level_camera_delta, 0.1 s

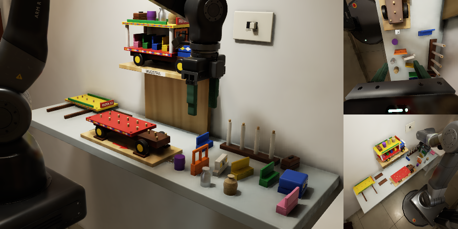R 76 248 808, 0 100 0, 66 0 75, 71. Base. Camera 1222, 0 32 95, 100 -1 0

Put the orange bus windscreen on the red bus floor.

R500525500 B500500500
